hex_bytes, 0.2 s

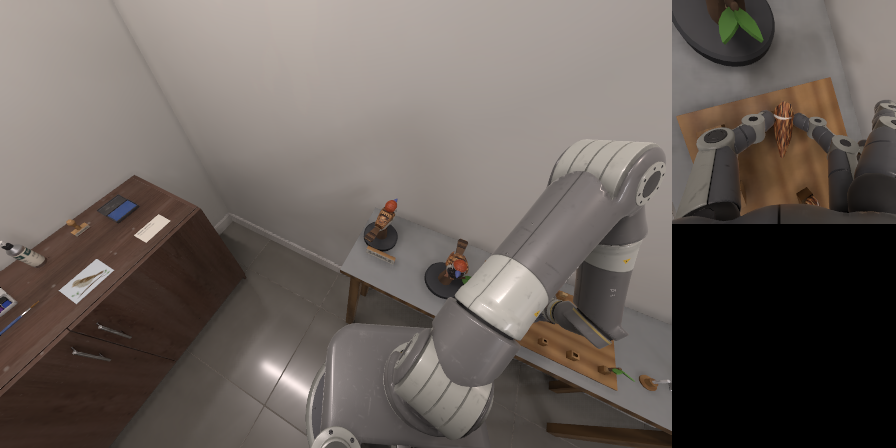R 537 830 307, -15 82 56, 72 -30 63, 23, tips 0 -25 175, 30 118 162, 0 21 178, -30 118 163. Base. Camera 1720, 0 82 58, 100 0 0

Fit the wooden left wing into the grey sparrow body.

82981B7BA800800800F198008008008007BF8328008008008007BA836800800800
